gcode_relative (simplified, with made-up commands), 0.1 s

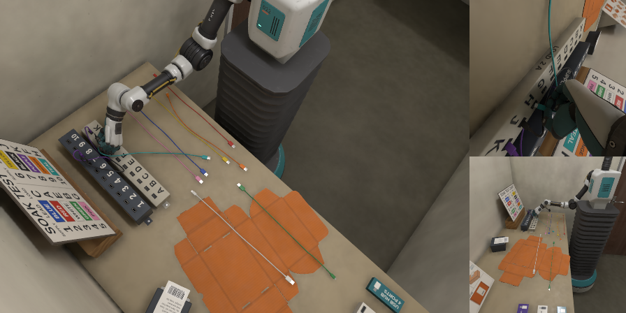R 623 -273 879, 70 -41 -59, 29 91 -28, 0, tips 16 40 106, 19 55 109, 7 44 67, -10 42 59, -22 40 54. Base. Camera 779 356 2041, -37 -19 -91, -64 76 11

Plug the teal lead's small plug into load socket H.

G4 P0
